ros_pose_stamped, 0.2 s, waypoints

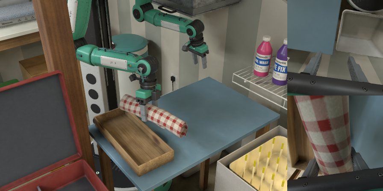R 352 -356 912, 8 -17 -98, 17 97 -15, 63. L 388 190 894, 13 15 -98, -85 52 -3, 60. Base. Camera 846 -1329 1690, -40 75 -53, 90 44 -5
right_pose: {position: {x: 0.3521, y: -0.3563, z: 0.9120}, orientation: {x: 0.082, y: 0.992, z: -0.081, w: 0.048}}
right_gripper: {position: 0.0627}
left_pose: {position: {x: 0.3879, y: 0.1897, z: 0.8944}, orientation: {x: -0.488, y: 0.867, z: 0.034, w: 0.091}}
left_gripper: {position: 0.0597}
base: {forward: 0.0000, left: 0.0000, turn_left: 0.000}

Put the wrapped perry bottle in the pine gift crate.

right_pose: {position: {x: 0.3110, y: -0.3885, z: 0.9131}, orientation: {x: 0.164, y: 0.981, z: -0.093, w: 0.044}}
right_gripper: {position: 0.0526}
left_pose: {position: {x: 0.3878, y: 0.1900, z: 0.8944}, orientation: {x: -0.488, y: 0.867, z: 0.033, w: 0.091}}
base: {forward: 0.0002, left: 0.0000, turn_left: 0.000}
